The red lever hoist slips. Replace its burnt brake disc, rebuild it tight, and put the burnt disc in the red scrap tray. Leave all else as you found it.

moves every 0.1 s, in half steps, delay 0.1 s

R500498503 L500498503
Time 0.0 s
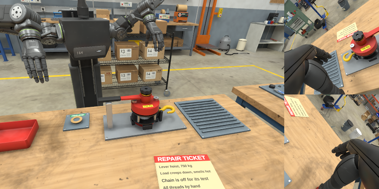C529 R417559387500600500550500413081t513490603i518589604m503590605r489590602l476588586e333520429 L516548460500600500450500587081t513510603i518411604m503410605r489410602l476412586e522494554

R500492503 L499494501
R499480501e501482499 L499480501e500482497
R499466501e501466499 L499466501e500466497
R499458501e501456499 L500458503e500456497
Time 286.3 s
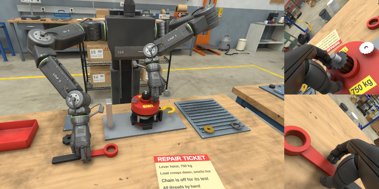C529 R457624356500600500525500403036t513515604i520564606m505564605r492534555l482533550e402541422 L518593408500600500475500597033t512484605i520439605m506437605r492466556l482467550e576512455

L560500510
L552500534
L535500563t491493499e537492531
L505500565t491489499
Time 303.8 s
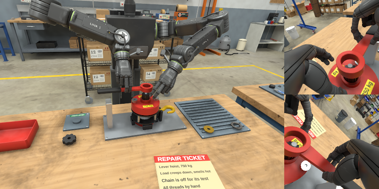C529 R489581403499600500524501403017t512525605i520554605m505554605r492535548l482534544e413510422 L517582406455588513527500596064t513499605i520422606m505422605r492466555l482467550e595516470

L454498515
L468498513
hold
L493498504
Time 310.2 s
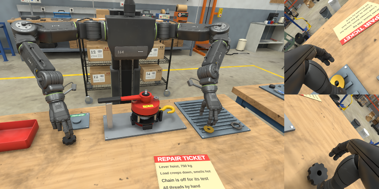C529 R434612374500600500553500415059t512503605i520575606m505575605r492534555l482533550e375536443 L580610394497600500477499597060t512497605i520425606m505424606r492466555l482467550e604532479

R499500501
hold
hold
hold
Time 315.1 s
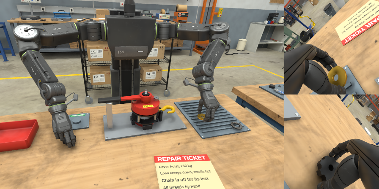C529 R434623374500600500553500415059t512503605i520575606m505575605r492534555l482533550e377540440 L569604396500600499475501597039t513495604i520443606m505443606r492466549l482466544e602529477

L370434526e464462454
L370432526e456460448
L371432525e446458444
L373432527r500499499
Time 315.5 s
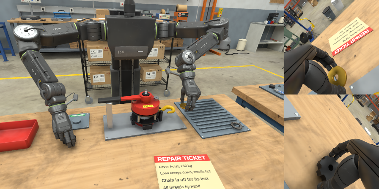C529 R434623374500600500553500415059t512503605i520575606m505575605r492534555l482533550e377540440 L548593400500600499475501597039t513495604i520443606m505443606r492465548l482465543e596522469

L373432527
L371436528e416434444
L371440528e399412449
L383454526e394412458
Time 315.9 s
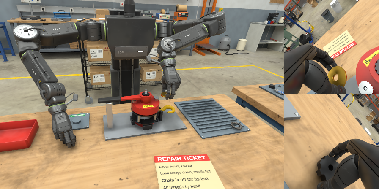C529 R434623374500600500553500415059t512503605i520575606m505575605r492534555l482533550e377540440 L524581404500600499475500597039t513495604i520443606m505443606r492464547l482465543e583512460

L401472522e404432469
L431490517e429456478
hold
L488500505
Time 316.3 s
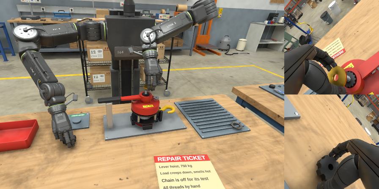C529 R434623374500600500553500415059t512503605i520575606m505575605r492534555l482533550e377540440 L511578407500600500475500597039t513495604i520443606m505443606r492464547l482465543e570503456

hold
hold
hold
hold
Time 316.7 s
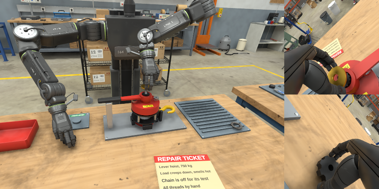C529 R434623374500600500553500415059t512503605i520575606m505575605r492534555l482533550e377540440 L510578407500600500475500597039t513495604i520443606m505443606r492464547l482465543e569503455

L501498501
L503502500
L503510497
L503520497
L501524499
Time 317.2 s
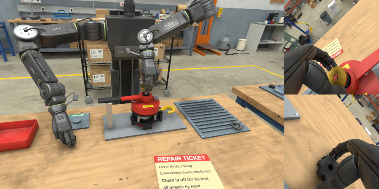C529 R434623374500600500553500415059t512503605i520575606m505575605r492534555l482533550e377540440 L510579407500600500475500597039t513495604i520443606m505443606r492464547l482465543e569504455

L501528501
L501530501
L501526501
hold
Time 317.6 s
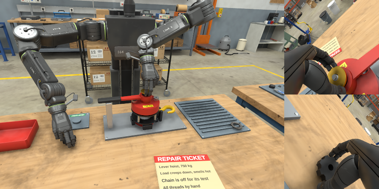C529 R434623374500600500553500415059t512503605i520575606m505575605r492534555l482533550e377540440 L510584406500600500475500597039t513495604i520443606m505443606r492464547l482465543e569507453

hold
L501502504
hold
hold
Rt501503500i500496500m500495500 Lt500488500i500506499m500507498
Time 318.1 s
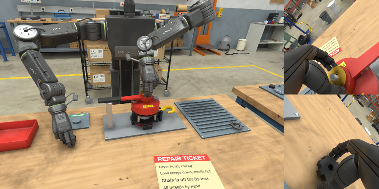C529 R434623374500600500553500415059t512503605i520575606m505575605r492534555l482533550e377540440 L510585406500600499475501597039t513495604i520443606m505443605r492464547l482465543e569507453

Lt500499500i500501500m500501500
Rt500503500i500496500m500495500 Lt500501500i500499500m500499500
Rt500504500i500496500m500495500 Lt500501500i499498500m500498500
Ri500496500m500495500 Lt500501500i499497500m500497500
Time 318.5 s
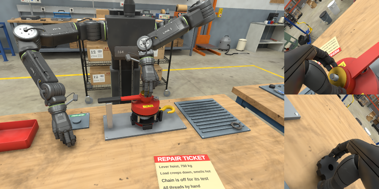C529 R434623374500600500553500415051t513506605i520570606m505569605r492534555l482533550e377540440 L510585406500600499475500597043t513498604i520442606m505442605r492464547l482465543e569507453

Rt500503500i500496500m500495500 Lt500502500i500497500m500496501
Rt500499500i500495500m500500499 Lt500507499i500488499m500485500r500500502l500500502
Rt500501500i500499500m500499500 Lt500507500i500483499m500477500r500501503l500501502
Rt500510499i500497499m500496499r500500499l500500499 Lt500504500m500479499r500502506l500502505
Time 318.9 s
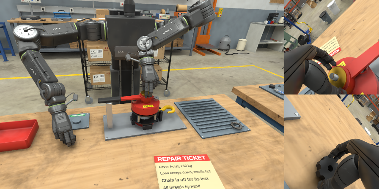C529 R434623374500600500553500415049t513506605i520567606m505567605r492534555l482533550e377540440 L510585406500600500475500597066t512504604i520428605m505425605r492465549l482466544e569507453

Rt501519498i499494499m500491498r500500497l500500498 Lt500499501i500493500m500493500l500501503
Rt502523497i499491499m500489498l501500498 Lt500496500m500502500
Ri499490499m500489497l501500498 Lt500495500r500500502l501500501
Rt501522496i499488498m500487497r500500498l501500498 Lt500495500r500500503l501500503
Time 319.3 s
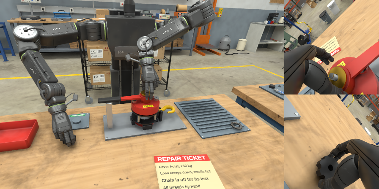C529 R434623374500600500553500415046t513509605i520567605m505567605r492534553l483533548e377540440 L510585406500600500475500597065t513501605i520424606m505423605r492466553l482467547e569507453

Rr500500498l500500498 Lr500500502l501501502
Rr500500498l500500498 Lt500498500
Ll500500501
R501482501r500500498l500500498 L501492501499498501500
